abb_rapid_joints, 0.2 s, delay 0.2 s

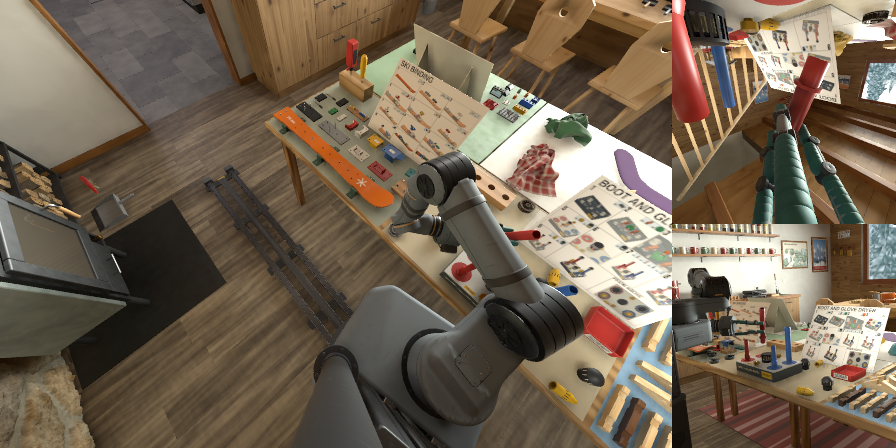R joints 19 -79 73 110 -88 104 -72, 489 -52 198, 43 -90 -4, 66 34 -66, 36. Torso joints 813. Base. Camera -10 204 826, 35 25 -90, 58 -81 0
MoveAbsJ [19.3,-79.4,72.7,110.0,-88.3,104.5,-72.4], vmax, fine, tool0;
g_MoveTo 36.2;
Set_torso [813.4];
Set_base [0.0,0.0,0.0];

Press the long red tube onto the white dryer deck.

MoveAbsJ [11.3,-73.0,83.5,106.2,-86.9,105.7,-85.5], vmax, fine, tool0;
g_MoveTo 20.3;
Set_base [0.0,0.1,0.0];
